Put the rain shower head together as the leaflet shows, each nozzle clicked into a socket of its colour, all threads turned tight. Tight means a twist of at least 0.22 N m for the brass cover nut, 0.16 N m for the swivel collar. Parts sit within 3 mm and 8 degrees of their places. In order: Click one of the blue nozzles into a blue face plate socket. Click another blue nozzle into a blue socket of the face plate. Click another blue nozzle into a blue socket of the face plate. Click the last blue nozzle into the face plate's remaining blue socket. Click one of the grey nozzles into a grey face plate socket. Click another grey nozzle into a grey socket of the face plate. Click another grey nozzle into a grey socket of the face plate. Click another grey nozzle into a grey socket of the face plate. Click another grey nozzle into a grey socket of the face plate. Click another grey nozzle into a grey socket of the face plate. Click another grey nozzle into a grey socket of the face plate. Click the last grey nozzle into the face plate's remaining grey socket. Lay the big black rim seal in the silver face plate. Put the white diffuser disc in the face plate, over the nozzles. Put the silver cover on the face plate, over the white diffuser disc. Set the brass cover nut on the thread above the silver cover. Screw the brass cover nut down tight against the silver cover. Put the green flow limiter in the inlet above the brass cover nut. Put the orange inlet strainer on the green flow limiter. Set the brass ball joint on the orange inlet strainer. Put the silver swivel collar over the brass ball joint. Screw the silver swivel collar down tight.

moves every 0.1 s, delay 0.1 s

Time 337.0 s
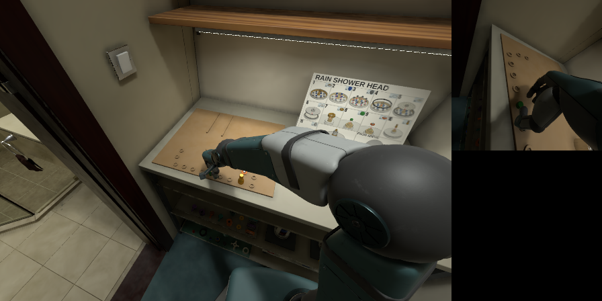C547 R487644354500600500451500587014t517527606i517567607m506544575e539540267

R500506499
hold
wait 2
Rt500505500i500496500
hold
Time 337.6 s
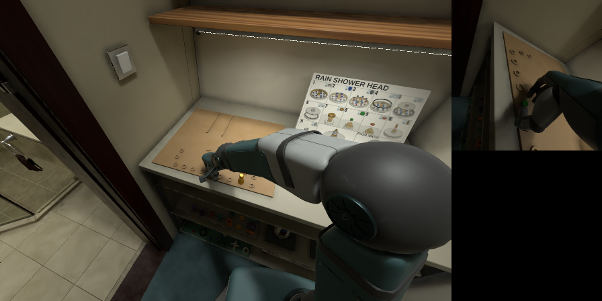C547 R487646353500600500451500587014t517527606i517567607m506544575e538540269

Ri500496500
Rt500502500i500495500
Rt500502500
Rt500498500i501495500
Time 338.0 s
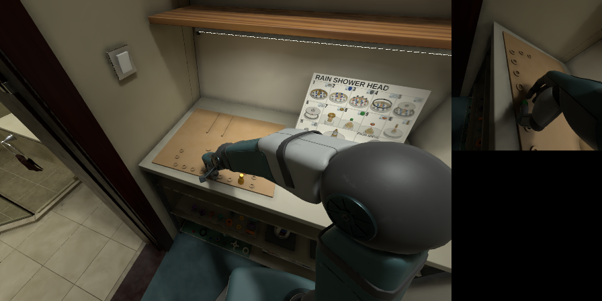C547 R487646353500600500451500587007t517531606i518562608m506544574e538540268

Rt500496500i501495500
Ri501495500
Ri500495500
Ri500495500
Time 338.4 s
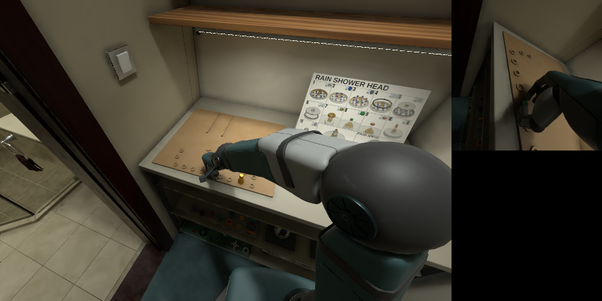C547 R487646353500600500451500587006t517529606i519556608m506544574e538540268

Rt500501500i500499500
Rt500504499i500499498m500500498
Ri500498498m500500497
Rt501504499i501496498m500500497
